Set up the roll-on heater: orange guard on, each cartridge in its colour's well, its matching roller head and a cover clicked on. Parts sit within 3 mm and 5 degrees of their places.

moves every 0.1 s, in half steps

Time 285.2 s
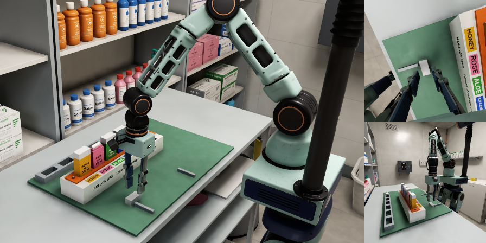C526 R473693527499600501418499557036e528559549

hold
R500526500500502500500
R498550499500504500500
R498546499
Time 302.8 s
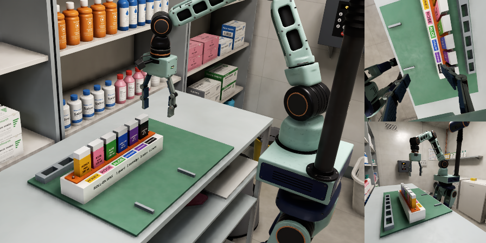C526 R487650576500600500415500553090e567545576

done
